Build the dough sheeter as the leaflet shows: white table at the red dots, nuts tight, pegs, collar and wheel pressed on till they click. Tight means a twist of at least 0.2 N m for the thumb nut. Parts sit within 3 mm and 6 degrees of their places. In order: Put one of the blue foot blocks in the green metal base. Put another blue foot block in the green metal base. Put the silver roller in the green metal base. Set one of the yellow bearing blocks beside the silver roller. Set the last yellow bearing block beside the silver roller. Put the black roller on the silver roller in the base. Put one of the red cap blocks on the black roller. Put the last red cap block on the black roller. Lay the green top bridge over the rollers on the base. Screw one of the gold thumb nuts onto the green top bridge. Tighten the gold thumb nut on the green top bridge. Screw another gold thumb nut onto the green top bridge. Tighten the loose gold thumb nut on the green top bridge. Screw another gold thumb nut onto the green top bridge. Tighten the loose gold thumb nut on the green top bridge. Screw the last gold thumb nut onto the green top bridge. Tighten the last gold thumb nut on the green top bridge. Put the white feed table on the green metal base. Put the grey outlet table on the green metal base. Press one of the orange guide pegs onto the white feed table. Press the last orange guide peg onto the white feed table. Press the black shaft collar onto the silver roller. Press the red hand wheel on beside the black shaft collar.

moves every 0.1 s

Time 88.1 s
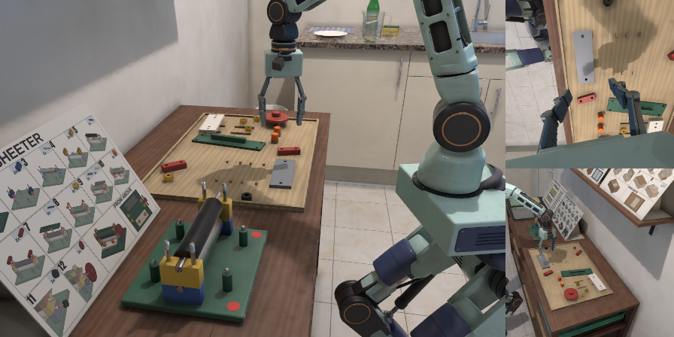C526 R520600532500600499400500495086e581494482

R520513548501497500500
R515524538
R510533526501499500500e488510521
R505533513
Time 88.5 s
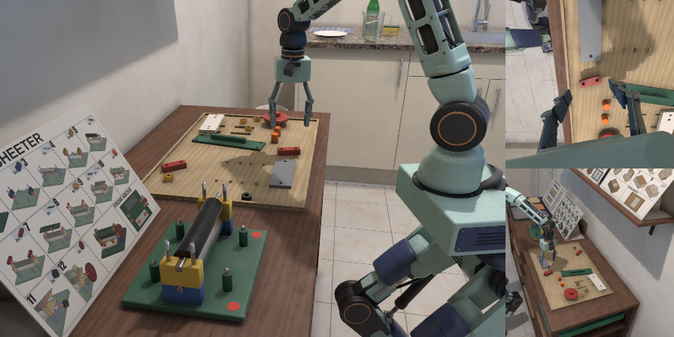C526 R528610552500600499400500492086e576499491

R502527503
R500516499
hold
hold
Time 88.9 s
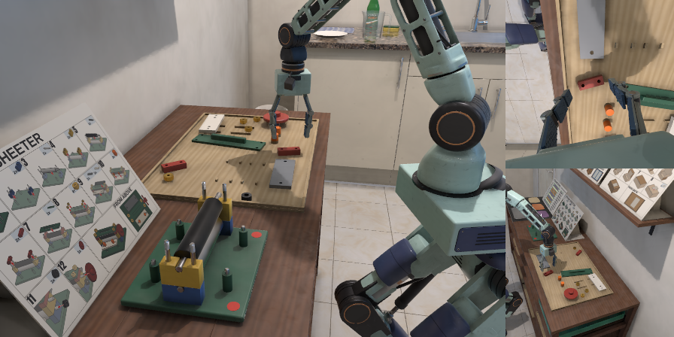C526 R529617553500600500400500492086e574500494

hold
R499510500500499499500
R498520501
R498525501
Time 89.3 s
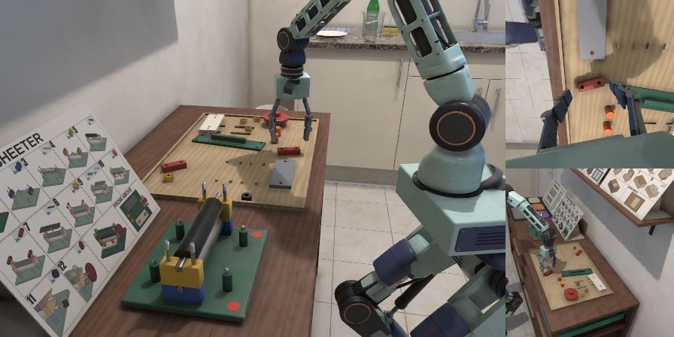C526 R528620553501600500400501491086e571502495

R500523501
R500519500
R500514500
R500507500
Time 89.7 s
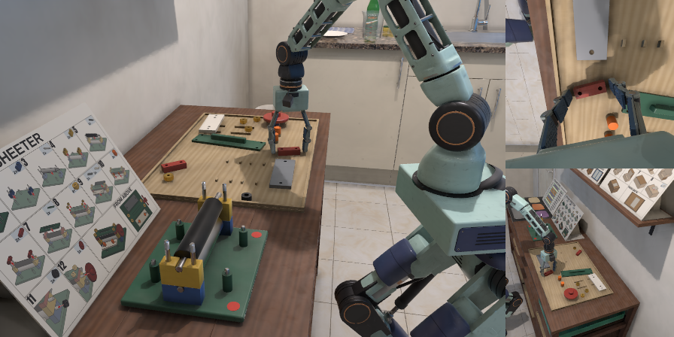C526 R528630553501600500400501491086e568505498

hold
hold
R500500500500500500468
hold
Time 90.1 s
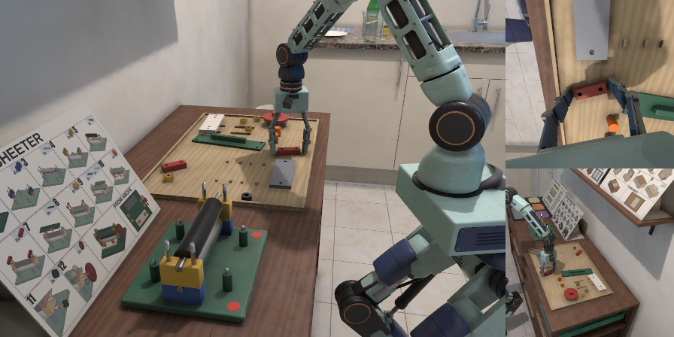C526 R528630553501600500400501491084e568505498

hold
hold
hold
hold
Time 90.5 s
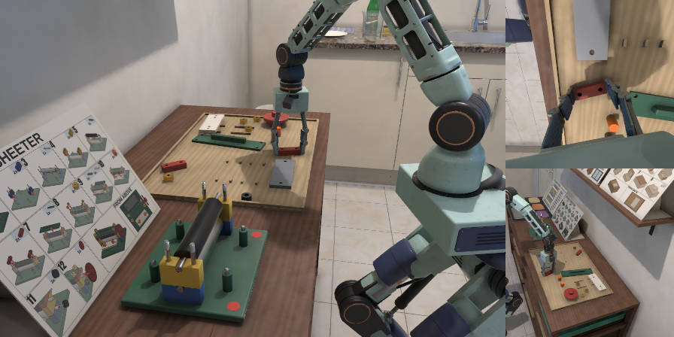C526 R528630553501600500400501491067e568505498

hold
hold
R498486496
R495474490500501500500
R489472475500502500500
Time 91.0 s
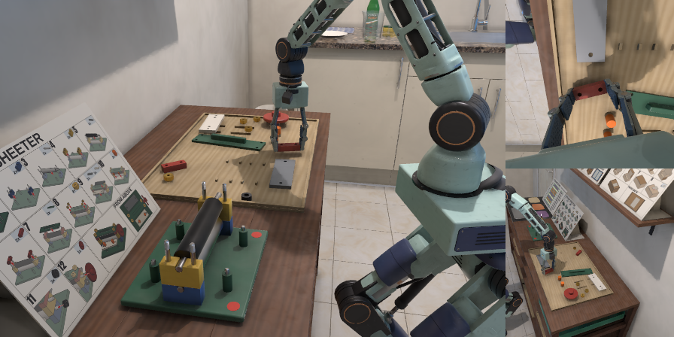C526 R527625551500600500400500491067e570503495

R483479461500503500500
R479483454500503499500
R479485452500504500500
R479486451499504500500
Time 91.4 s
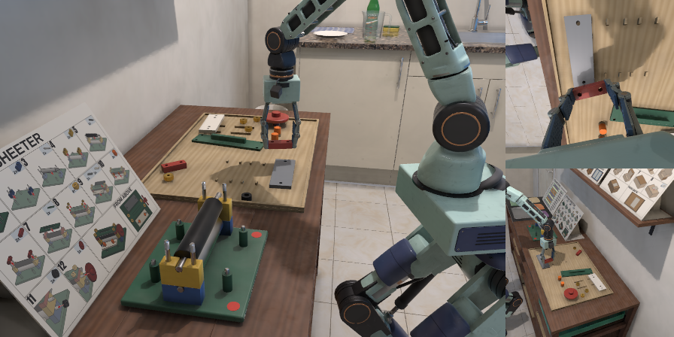C526 R519617533501600501400501497067e574498484

R479486453499503500500
R478486453499503500500
R479486452499504500500
R479486452499504500500
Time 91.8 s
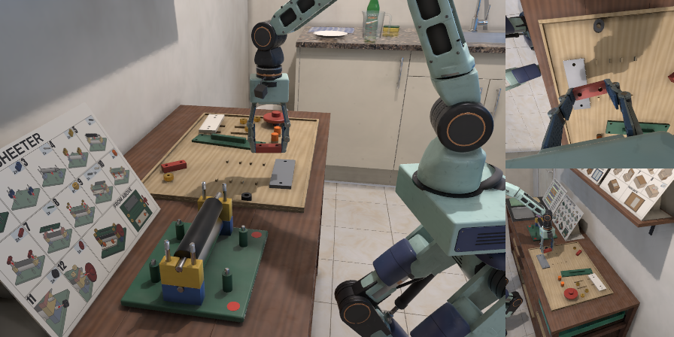C526 R510611512501600500400501502067e576495476

R479486452499504500500
R479486452500503500500
R479486452499503500500
R478486452499504500500
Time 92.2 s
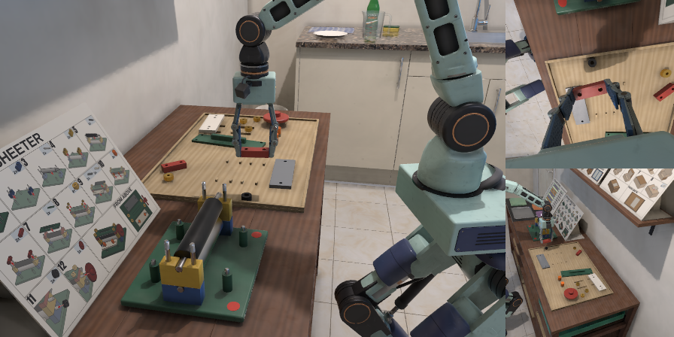C526 R501604491501600500400501507067e576495470

R478486452499504500500
R479487453500503500500
R480486453500503500500
R479486452499504500500
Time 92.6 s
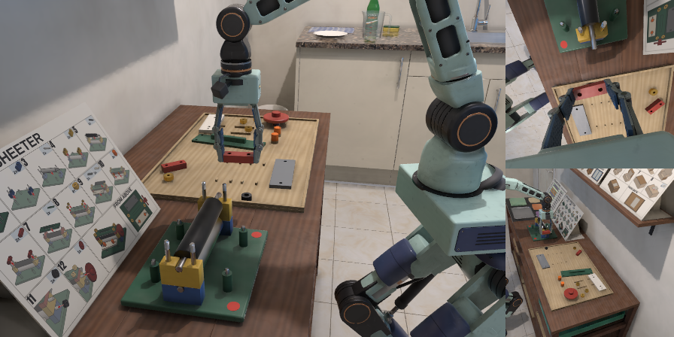C526 R492598471502600500401502513067e573496464

R479487453499504500500
R479488453499503501500
R481491457500503501500
R487501468
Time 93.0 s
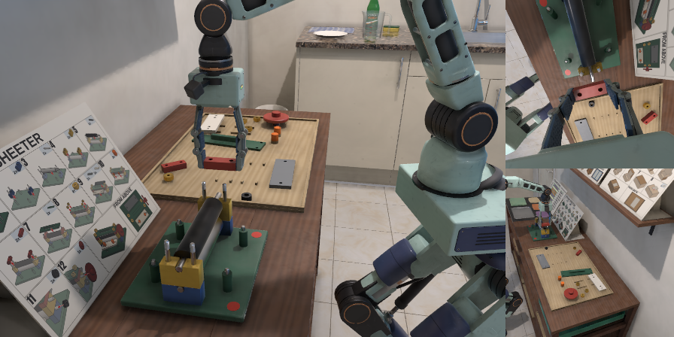C526 R484593451501600500402501518067e567500458

R492510482499501500500
R497509494
R499503499
hold
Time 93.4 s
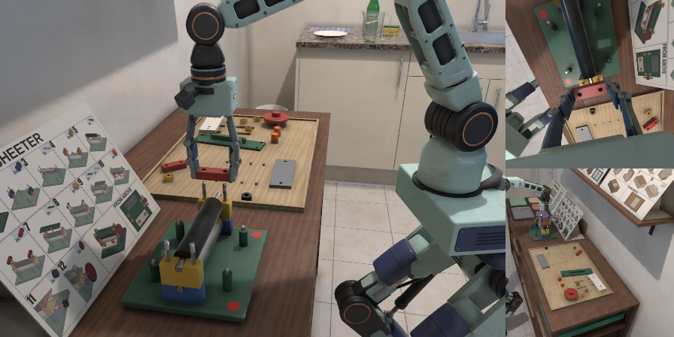C526 R482596446502600499402502519067e565502456

R500500500
hold
R499504500501500499500
R497507500
R497508500
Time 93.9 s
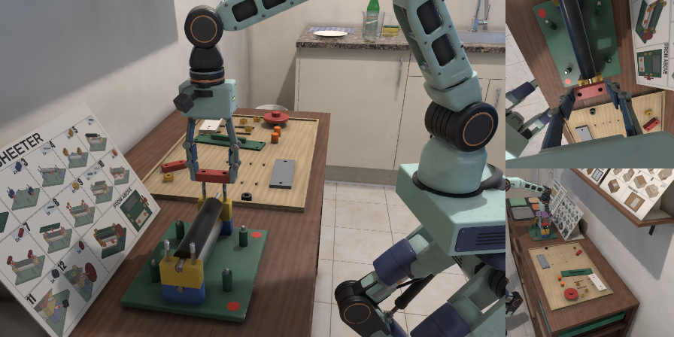C526 R481598446502600500402502519067e563503455

R499506500
R501505500
R501506500
hold
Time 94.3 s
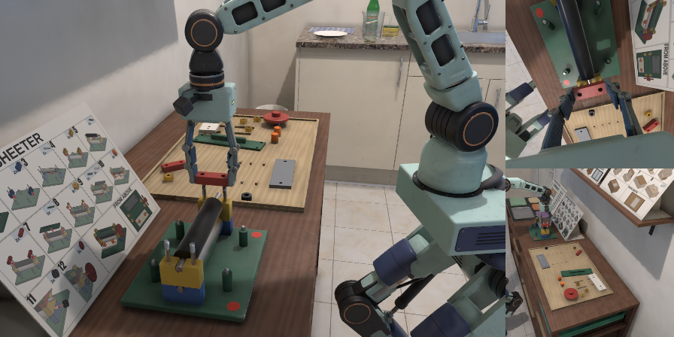C526 R481599446501600500402501519067e563503455

hold
R501501500501501499500
R501498500501501498500
R501499500
R501502501
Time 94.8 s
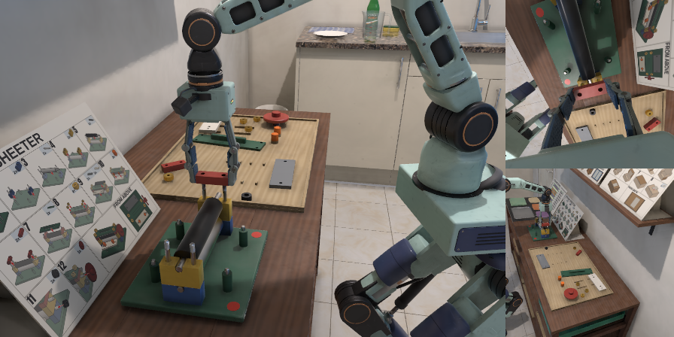C526 R481598446503600501402503520067e563503455

R501505500
R500506500
R500504500
hold
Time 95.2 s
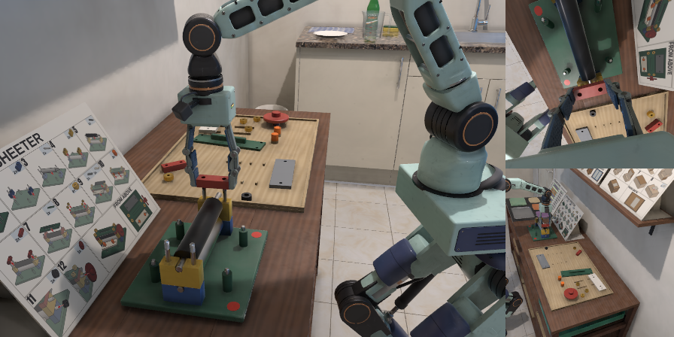C526 R481601446503600501402503520067e562503455

hold
hold
R500511500
R500521500
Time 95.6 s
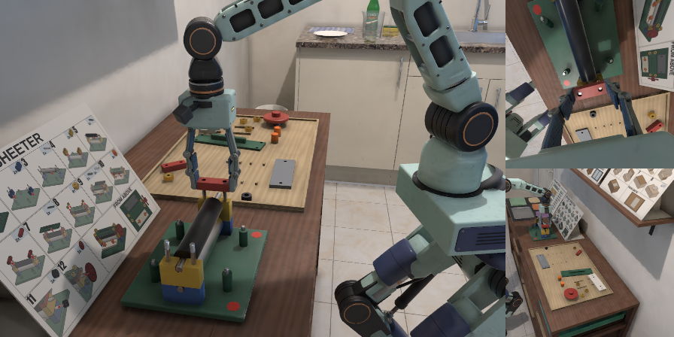C526 R481603446503600501402503520067e562504455

R500522500
R500517500
R500507500
hold
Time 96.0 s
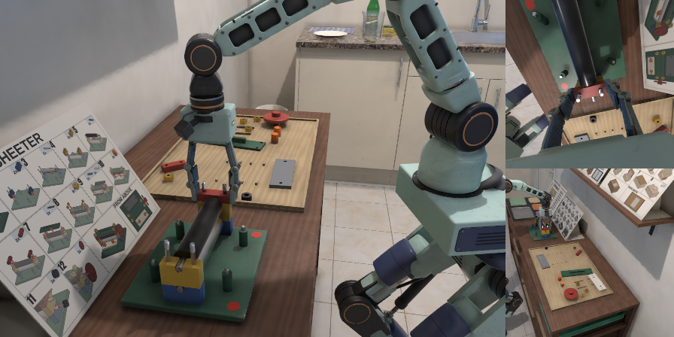C526 R481609446503600501402503520067e560505454

R500501500
hold
R500501500500500500515
hold
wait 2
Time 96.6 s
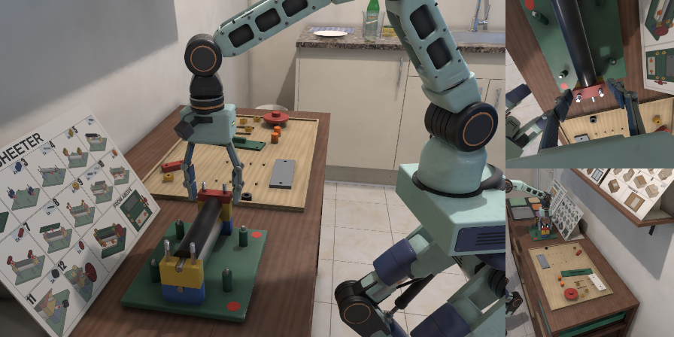C526 R481609446503600501402503520082e560505454

hold
hold
R500484500
R498469503500499500500
R493462514502497501500
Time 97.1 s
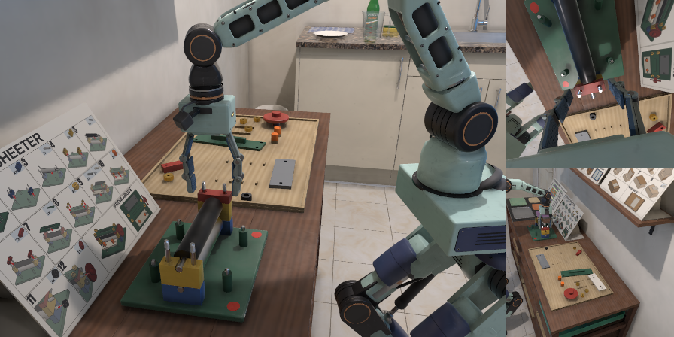C526 R481603446503600501402503520082e562504455

R487466526504494502500
R481481537506491503500
R477496545508489503500
R474508548509488503500
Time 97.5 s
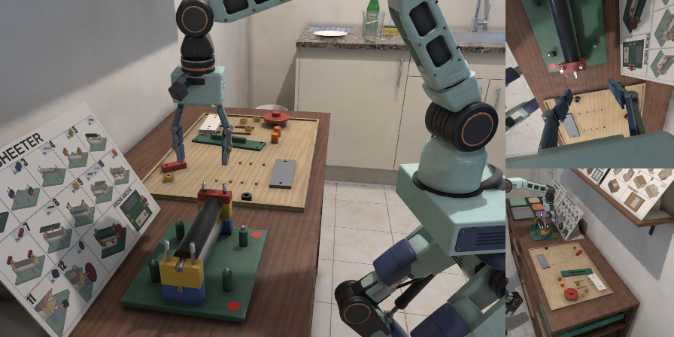C526 R474594461498600509400498507082e560504457

R474512548509488503496e485509512
R476513547509488503500e486509512
R477513547509488503500
R478513548509488503500
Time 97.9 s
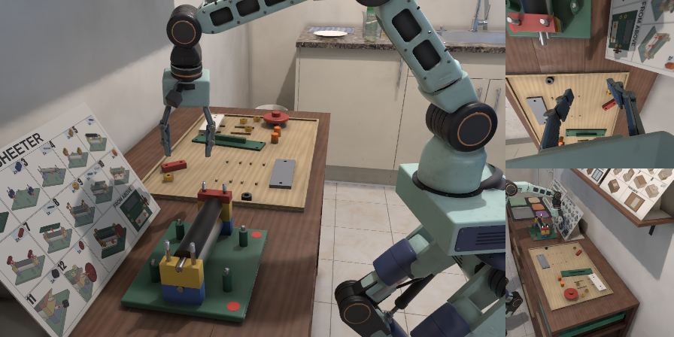C526 R463599481492598521401494489078e553509462

R479513549510488503500
R480513550510489502500
R481513549510489502500
R482513549510489501500
